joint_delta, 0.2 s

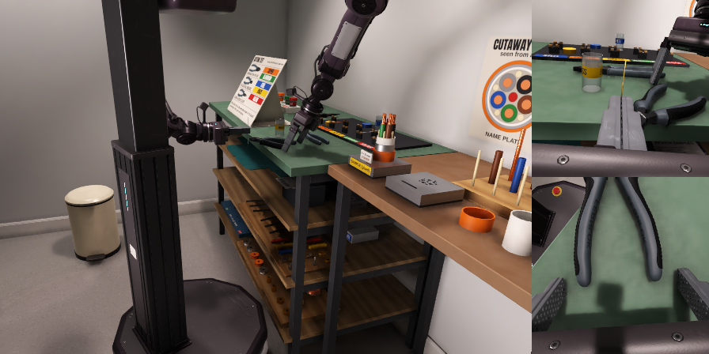R joints 59 37 -107 86 -42 1 21, 361 -88 866, -17 39 -91, 92 40 0, 110. L joints -14 23 -71 65 65 35 40, 287 73 890, 91 -42 0, -42 -91 0, 0. Torso joints 930. Base. Camera -451 -950 1187, 59 73 -35, 78 -62 2

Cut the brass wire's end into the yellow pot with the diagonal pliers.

L509482498494490493487500 B500500500
